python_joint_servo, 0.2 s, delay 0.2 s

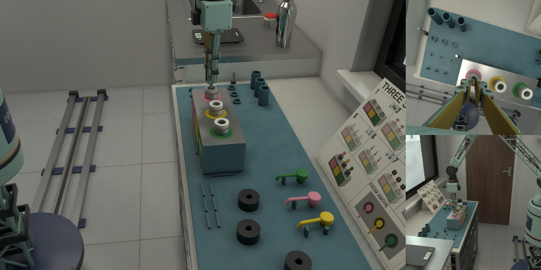R joints 8 41 107 0 32 -4, 770 -99 198, 0 0 -100, -6 -100 0, 10. Torso joints 224. Base. Camera 413 -1088 716, 26 77 -58, 95 -31 0
arm.servo_j([0.131, 0.717, 1.870, -0.005, 0.555, -0.062])
arm.gripper.move(0.010)
torso.move(0.224)
base.move(0.000, 0.000, 0.000)

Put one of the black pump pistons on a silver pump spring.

arm.servo_j([0.135, 0.716, 1.873, 0.011, 0.549, -0.080])
arm.gripper.move(0.022)
